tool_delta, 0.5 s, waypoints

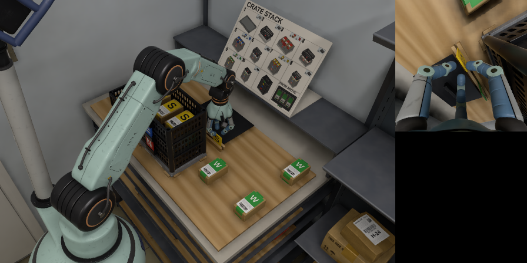R 75 995 981, 0 100 0, -93 0 37, 23, tips 0 -19 147, 17 10 146, -17 10 146. Base. Camera 1091, 0 71 70, 100 0 0

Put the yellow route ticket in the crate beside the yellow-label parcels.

R500500522500501499501t500500500i500501500m500500500 B500500500
